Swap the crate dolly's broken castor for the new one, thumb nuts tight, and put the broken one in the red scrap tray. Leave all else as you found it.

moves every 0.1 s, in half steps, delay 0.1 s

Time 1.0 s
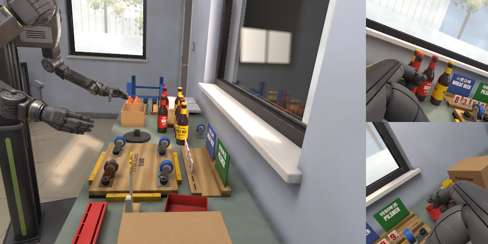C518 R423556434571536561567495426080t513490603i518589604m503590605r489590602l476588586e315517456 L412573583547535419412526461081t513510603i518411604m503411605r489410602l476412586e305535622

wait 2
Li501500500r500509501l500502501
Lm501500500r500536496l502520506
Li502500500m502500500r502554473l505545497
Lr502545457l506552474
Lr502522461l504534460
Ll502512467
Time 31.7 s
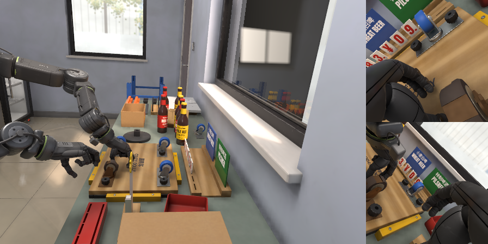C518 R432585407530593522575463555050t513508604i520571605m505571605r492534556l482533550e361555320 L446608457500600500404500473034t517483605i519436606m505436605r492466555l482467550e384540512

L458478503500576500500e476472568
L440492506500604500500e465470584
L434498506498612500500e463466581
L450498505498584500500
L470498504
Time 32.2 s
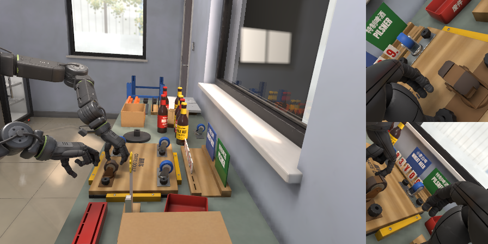C518 R432585407530593522575463555050t513508604i520571605m505571605r492534556l482533550e361555320 L439604457500600501402500520035t513484605i519436606m505436605r492466555l482467550e380535523

L486498501498522500500
L494500500
hold
hold
hold
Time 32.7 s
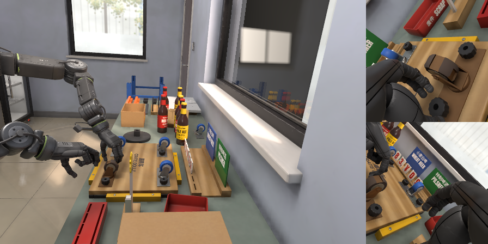C518 R432585407530593522575463555050t513508604i520571605m505571605r492534556l482533550e361555320 L436604457500600500409500541035t513484605i519436606m505436605r492466555l482467550e378533527

L498514500t500496500i500503500m500503500
L498528500t500494500i500506500m500505500
L498528500m500505500
L498518500t500495500i500506500m500505500
Lt500497500i500506500m500505500
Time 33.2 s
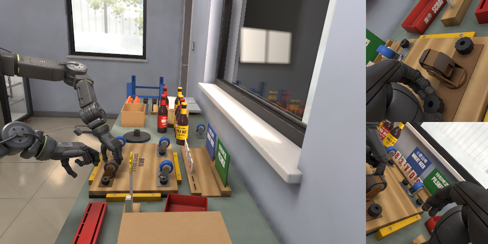C518 R432585407530593522575463555050t513508604i520571605m505571605r492534556l482533550e361555320 L436608458500600500409500541026t513480605i519442606m505441605r492466555l482467550e378535527

Lt500500499i500506500m500505500
Li500501500m500505500
L498500500500494500500t500495499i500504499m500501499
L496500502500470500500t501486497i499507498m500504498r500500499l501500499
L496500502500444500500t502479495i499511497m499507497r500500497l501500498
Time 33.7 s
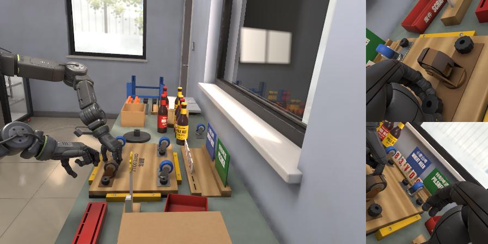C518 R432585407530593522575463555050t513508604i520571605m505571605r492534556l482533550e361555320 L436608457500600500408500539022t512480604i520445606m506445605r492466555l482467550e378535527

L498500502500422500500t502483496i499509498m499506498e512528469
L498498502500412498500t503483495i498510497m499508497l501500498
L500498502500408498500t503481494i498511496m500509496r500500498l501500498e523522448
L498500502502406498500t503479493i498513496m500510496r500500498e532504434
L498498500502406500500r500500498l500500498e539480423
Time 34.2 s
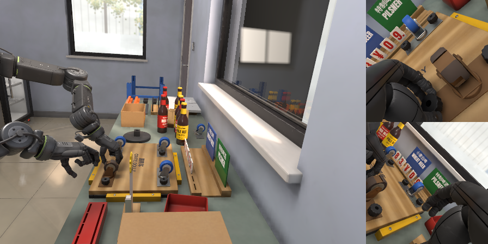C518 R432585407530593522575463555050t513508604i520571605m505571605r492534556l482533550e361555320 L436608458500600499401499486019t513477604i520445606m505445605r492466552l483467547e380540521

L498498500502408500500i498512496m500509497r500500498l500500498e548442407
L498500500502408500500r500500498e547420395
L498498502502412500500e541414389
L498494504502434498500r500499498l500499499e526430412
L500492504
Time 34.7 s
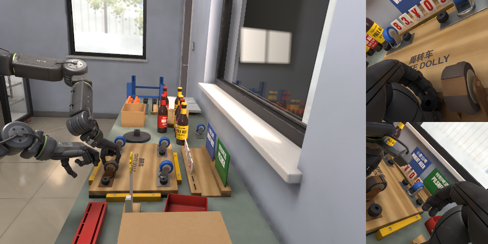C518 R432585407530593522575463555050t513508604i520571605m505571605r492534556l482533550e361555320 L436608457500600499428499431019t512477604i521445606m505445605r492466549l482467545e388531504

L500490504e506466470
L498488504e505474482
L498490502r500499499l500499499e503482490
Le501490490
hold
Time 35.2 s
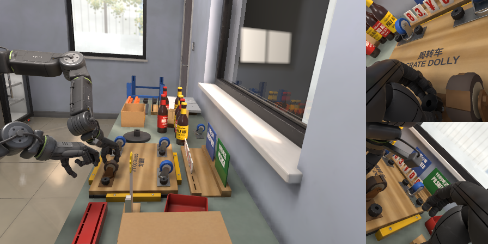C518 R432585407530593522575463555050t513508604i520571605m505571605r492534556l482533550e361555320 L436607458500600500436500423019t513477604i520445606m505445605r492465548l482465543e390523496

hold
hold
hold
L498492502
L502486502e500484496
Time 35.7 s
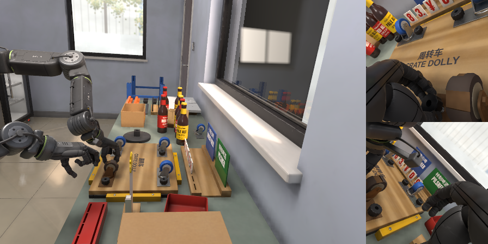C518 R432585407530593522575463555050t513508604i520571605m505571605r492534556l482533550e361555320 L436607458500600500436500423019t513477604i520445606m505445605r492465547l482465543e390522496

L524482504500506500500
L549482507500514500500
L573486511500522500500
L587492512500526500500
L591500514500528500500
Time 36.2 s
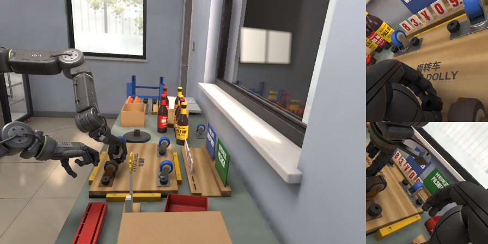C518 R432585407530593522575463555050t513508604i520571605m505571605r492534556l482533550e361554320 L444604458500600500430500428019t513477604i520445606m505445605r492465547l482465543e390520495

L587506512500528498500e501544490
L565520510500522498500e499554492
L539532508
L516534505
L504530504t504480493i497513495r499499499
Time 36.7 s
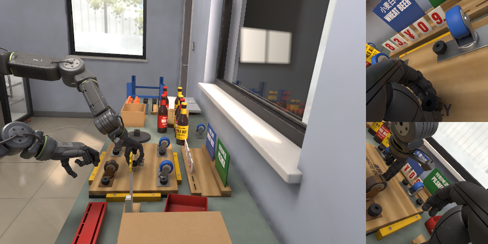C518 R432585407530593522575463555050t513508604i520571605m505571605r492534556l482533550e361555320 L458607460499600500420500440019t513477604i520445606m505445605r492465547l482465543e390528494

hold
L498510502
hold
Lt500479493i499513496
hold
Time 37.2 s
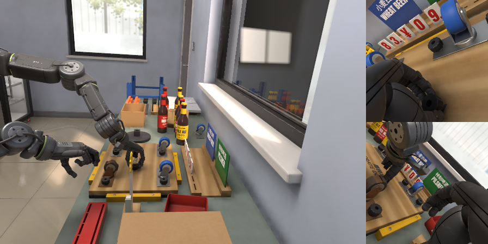C518 R432585407530593522575463555050t513508604i520571605m505571605r492534556l482533550e361555320 L459610460500600500420500440019t515478604i519445605m505446605r491464547l482465543e390531493

hold
Lt500489497i499507498m500504498
Lt501500500i499500500m500501500
Lt501501500i499499500m500499500
Lt500501500i499498500m500498500
Lt500502500i500498500m500498500
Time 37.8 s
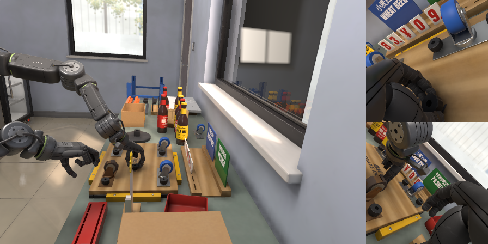C518 R432585407530593522575463555050t513508604i520571605m505571605r492534556l482533550e361555320 L459610460500600500420500440022t515479605i520444606m505446605r491464547l482465543e390531493

Lt500502500i500497500m500497500
Lt499508500i500492500m500491500r500501503l500501502
Lt499512500i500487500m500486500l501502503
Lt498510500r500502506l500502505
Lr500501503l500501502
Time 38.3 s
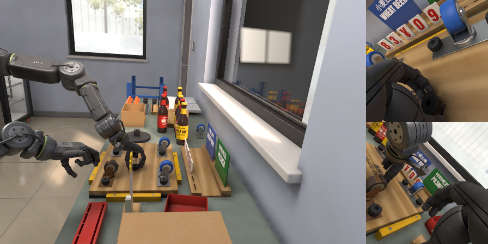C518 R432585407530593522575463555050t513508604i520571605m505571605r492534556l482533550e361555320 L459611460500600500420500440038t514486605i519436606m505436605r491465549l482466544e390532493

Ll500500501
Lr500500502l501500501
Li501500500
hold
L496490500r500500502l500500501
L496476500l500500501
R501504512498512504500 L496456502502506498500l500500502
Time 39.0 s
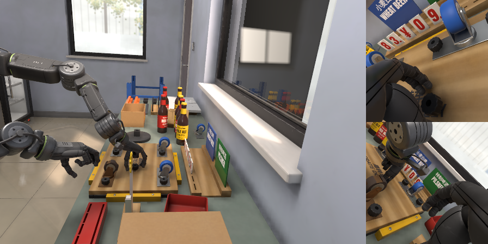C518 R432585407530593522575463555050t513508604i520571605m505571605r492534556l482533550e361555320 L459610460500600500420500440050t513492605i520429606m505430605r491466554l482467548e390531493

R504516528499534512500 L492440505504520494500r500500501
R509524542499554518500 L479434513505536488500e491454571
R511530551499568522500 L454438527505550482500e477454608
R511528549499568520500 L438450536503554480500e469458616
R509524542499556516500 L438462532501546484500e465464604
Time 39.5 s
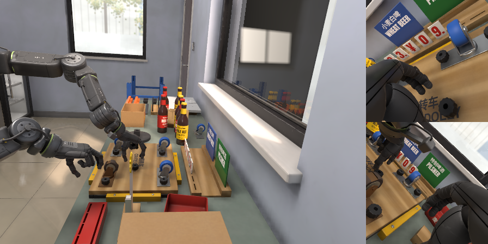C518 R433588411526595515588470536050t513508604i520571605m505571605r492534556l482533550e366564330 L456600462506600503412506454050t513492605i520429606m505430605r491466555l482467550e389524503

R504516538501542512500e543524571 L446474528499538488500e469472580
R502514534501534510500e580438533 L453480521499532490500e470480564
R502512530501532510500e617354514 L455482521499530490500e470482560
R506518524499536512500e638294527 L454482525499532488500
R511522515497544514500e628284560 L446480532499536486500
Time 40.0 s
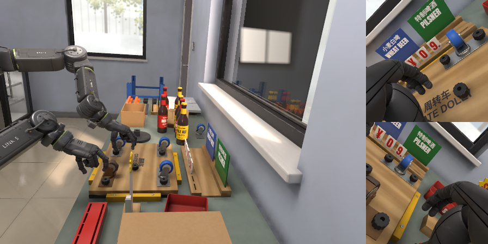C518 R434592420521597509597479507050t513508604i520571605m505571605r492534556l482533550e379563342 L446594467517599500403516480050t513492605i520429606m505430605r491466556l482467550e382518520

R515522511497550516500e604306593 L438476534501540486500e443496586
R519524517497558518500e580340625 L428472539501548484500e422506603
R520524527497566520500e560380646 L417468543501556480500e399518615
R520526537497572520500e540418658 L411464550501562478500e374526622
R519528545497574522500e524448655 L407462552500564476500e359524613
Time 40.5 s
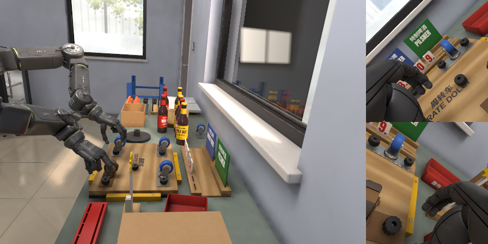C518 R436598425511599503596491474050t513508604i520571605m505571605r492534556l482533550e400528360 L434589474526596494404527508050t513492605i520429606m505430605r491466556l482467550e370517538

R512522537497558518500e512476619 L424468541501552480500e383516582
R506512524499536510500e503492574 L452482525e427508547
Le469500518
hold
hold
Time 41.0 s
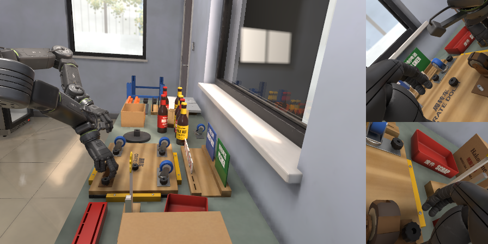C518 R439602432501600500581499442050t513508604i520571605m505571605r492534556l482533550e403521381 L422584481534593485415537537050t513492605i520429606m505430605r491466556l482467550e350520553

R498500500
Rt500501500i500499500m500499500 L498498500
R498508500t500505500i500495500m500495500e500504506
R498520498e499500516
R498530496t500505500i500495500m500495500e499502522
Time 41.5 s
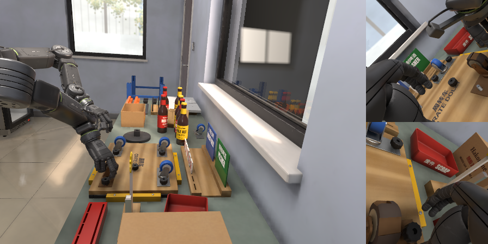C518 R439603432501600500581499441048t513509605i520569605m505569605r492534556l482533550e403521382 L421584481534593485415537537050t513492605i520429606m505430605r491466556l482467550e349520554

R498534496t500504500i500495500m500495500
R498528498t500504500i500495500m500495500
R498520498t500504500i500495500m500495500
Rt500504500i500494500m500495500
Rt500504500i500494500m500495500
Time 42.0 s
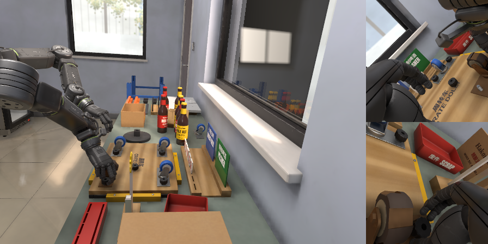C518 R439609432501600500581499441033t513516605i520561606m505561605r492534556l482533550e403522385 L422584481534593485415537537050t513492605i520429606m505430605r491466556l482467550e349520554

Rt500504500i500494500m500495500
R500500498t500504500i500494500m500495500
Rt500505500i500494500m500497500
R498500498t500502500i500499500m500501500
Rt500510498i499495498m500496498r500500499l500500499
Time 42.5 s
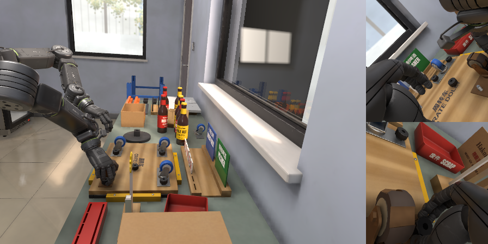C518 R439609432501600500581499441022t513520605i520554606m505556606r492534556l482533550e403523385 L422584481534593485415537537050t513492605i520429606m505430605r491466556l482467550e349520554

Rt502521493i498489496m500490496r500500498l500500498
Rt503531487i497483493m499484493r500500497
Rl501500498
R500498500500490500500t503531487i498482493m500484493r500500498l501500498
R500498500500478500500r500500498
R500498500500468500500r500500498l500500498e502498476
R500498502502466500500
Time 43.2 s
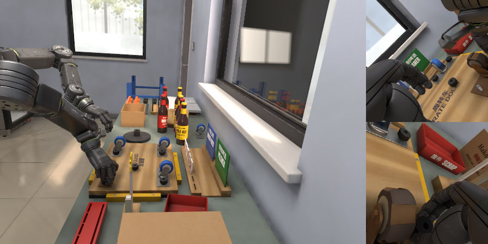C518 R439609432500600499583499445018t514523605i521553605m506554605r492534552l483533547e403523384 L422584481534593485415537537050t513492605i520429606m505430605r491466556l482467550e349520554

R500498504500468500500t501532486r500500498l500500498
R498498502500474500500
R498498502500478500500
R498498500502480500500i496485495r500501498l500501498
R498498500502484500500
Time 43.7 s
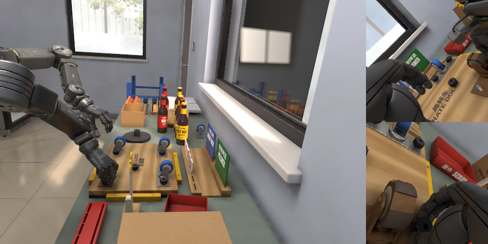C518 R439609432500600499593500462017t516523605i521551605m506554605r492533550l482533545e403522380 L422584481534593485415537537050t513492605i520429606m505430605r491466556l482467550e349520554

hold
R498498500500494500500
Rt498531486i497484493r499501499l500501500
hold
hold
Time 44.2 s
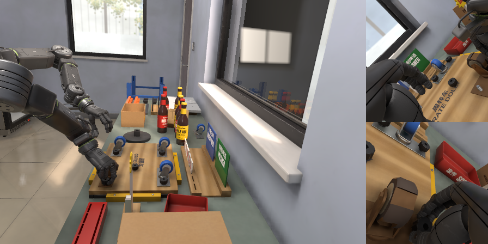C518 R439609432500600500595500469017t517523604i521551606m506554605r492535548l482534543e403521379 L422584481534593485415537537050t513492605i520429606m505430605r491466556l482467550e349520554

R498498500500494500500
R498498500500488500500
R498498500500484500500t497531486i496486494r500501499
R498498500500482500500
R496498500500482500500
R496498500500482500500e499504482
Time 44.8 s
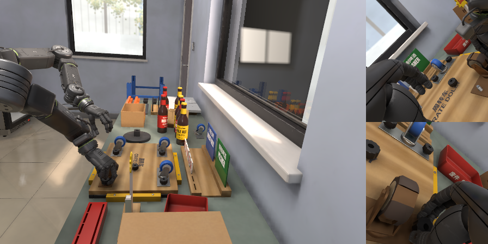C518 R439609432500600500597500475017t517523604i520552605m506554605r491536547l482535543e403521378 L422584481534593485415537537050t513492605i520429606m505430605r491466556l482467550e349520554

R496498500500482500500t495530487i498485494
R496500500500482500500e501514478
R496498500500482500500
R496498500502482500500
R496498500502482500500t492530486m499485494
